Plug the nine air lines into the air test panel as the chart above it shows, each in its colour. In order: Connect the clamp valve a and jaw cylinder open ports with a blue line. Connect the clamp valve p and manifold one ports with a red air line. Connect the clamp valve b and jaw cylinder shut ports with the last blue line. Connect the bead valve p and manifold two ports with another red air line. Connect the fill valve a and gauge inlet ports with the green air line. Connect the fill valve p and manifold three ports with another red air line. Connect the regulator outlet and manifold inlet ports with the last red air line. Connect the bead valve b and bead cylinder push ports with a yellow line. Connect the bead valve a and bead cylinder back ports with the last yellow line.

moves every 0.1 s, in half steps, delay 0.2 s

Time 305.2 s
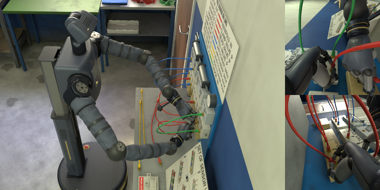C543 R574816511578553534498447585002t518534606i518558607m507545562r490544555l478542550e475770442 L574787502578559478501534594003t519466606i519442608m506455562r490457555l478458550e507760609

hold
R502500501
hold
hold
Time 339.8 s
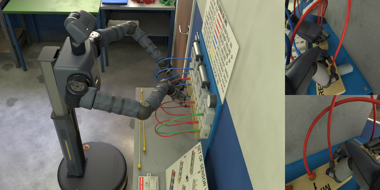C543 R572816560581544461498569572007t521533603i517566608m506544572r490541563l479539559e505757494 L573816605581558499501500600009t519469605i517434608m506457573r491460564l478460557e483746672

Rt493492505r500500502 Lt500498500i500502500
hold
Rt492492505 Lt501498499
Rt492492505
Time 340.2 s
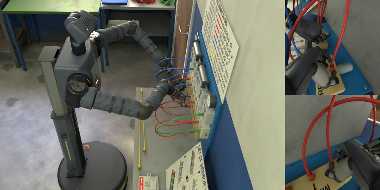C543 R572816560581544461498569572009t520531604i517565608m506544574r490541565l479539560e504757494 L574816605581558499501500600012t517473607i517435608m506457574r491459566l478460559e483746672

Rt491492505
Rt491492505
L504504500
Rt490491505 L507506499
hold
Rt490491504
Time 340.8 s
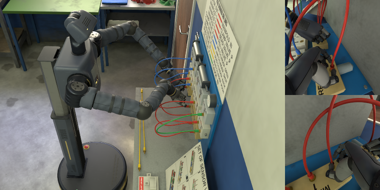C543 R571816560581544461498569572009t519530605i517565608m506544575r490541566l479539560e504757494 L574816605581558499501500600010t518471606i517435608m506457574r491459566l478460560e483746671

hold
Rt490492503
R518498493t491492502
R512498492t491493502
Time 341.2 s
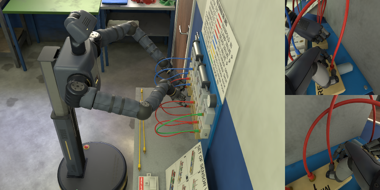C543 R571817560581544461498569572010t518529605i517565608m506544575r490541566l479539560e504757494 L574816605581558499501500600010t518471606i517435608m506457574r491459566l478460560e483746671

R504500495t495496501e502492496
R485504500t505505500e502494496
R482498501t507506499
R487498501t506505499
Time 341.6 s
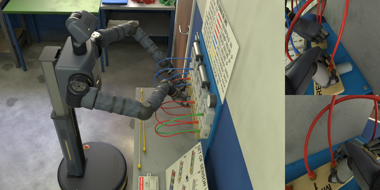C543 R572817560581543460498570572016t511524607i517565608m506544575r490541566l479539560e505756493 L575817605581559499501500600010t518471606i517435608m506457574r491459566l478460560e484746671

hold
Rt502501500
hold
R500500500t501503500i501495500
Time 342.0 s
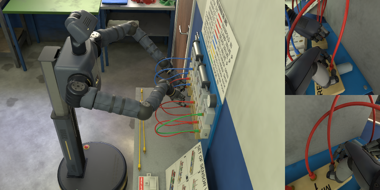C543 R570816560581543460498570572011t517529606i517565608m506544575r490541566l479539560e505756493 L574817605581558499501500600010t518471606i517435608m506457574r491459566l478460560e483746671

Rt500504500
Rt500504500i501495500
Rt500503500i501495500
Rt500502500i500496500
